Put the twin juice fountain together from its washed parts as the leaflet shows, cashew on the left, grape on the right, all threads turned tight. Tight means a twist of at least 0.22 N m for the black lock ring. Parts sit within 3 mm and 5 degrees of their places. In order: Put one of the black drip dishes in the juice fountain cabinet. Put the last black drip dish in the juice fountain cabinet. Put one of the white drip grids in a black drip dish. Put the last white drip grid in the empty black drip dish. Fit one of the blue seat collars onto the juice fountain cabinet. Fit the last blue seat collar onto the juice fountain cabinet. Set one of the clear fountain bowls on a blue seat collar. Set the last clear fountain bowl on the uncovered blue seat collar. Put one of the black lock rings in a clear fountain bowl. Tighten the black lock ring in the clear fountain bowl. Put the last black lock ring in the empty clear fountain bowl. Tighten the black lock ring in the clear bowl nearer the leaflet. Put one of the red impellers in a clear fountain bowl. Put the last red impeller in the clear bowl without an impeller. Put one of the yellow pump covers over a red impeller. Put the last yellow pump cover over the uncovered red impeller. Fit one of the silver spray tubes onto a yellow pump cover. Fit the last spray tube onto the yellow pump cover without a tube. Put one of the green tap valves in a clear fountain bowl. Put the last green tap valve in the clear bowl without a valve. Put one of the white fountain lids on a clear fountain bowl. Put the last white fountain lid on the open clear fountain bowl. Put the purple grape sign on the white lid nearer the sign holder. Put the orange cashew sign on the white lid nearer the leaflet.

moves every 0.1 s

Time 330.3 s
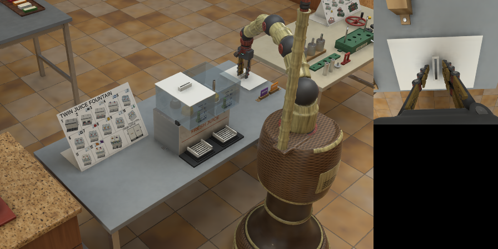C536 R592885905500600500432500573038e613760817

hold
hold
hold
hold
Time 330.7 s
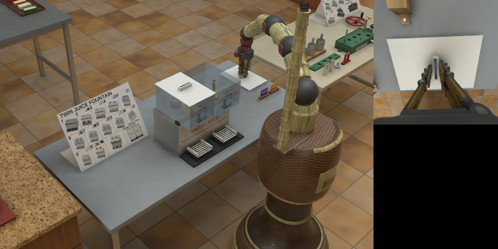C536 R592885905500600500432500573018e613760818

hold
hold
hold
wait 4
R501497498
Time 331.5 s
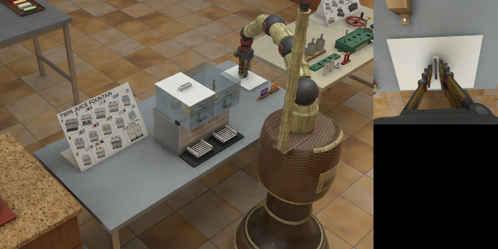C536 R592885905500600500432500573018e613760818

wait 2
R500497499
hold
R500495499
R500487499
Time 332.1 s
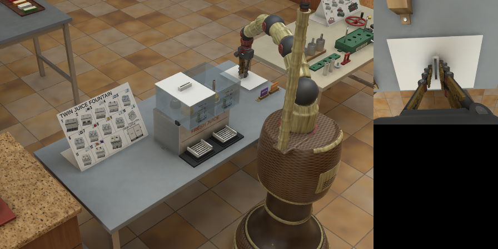C536 R592885905500600500432500573018e613760817

R499476498
R497463493
R495454486
R492454478
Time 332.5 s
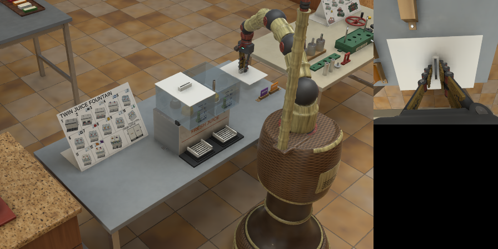C536 R591872903500600501432499573018e613749813

R489458471
R487464465
R485465464
R485466463
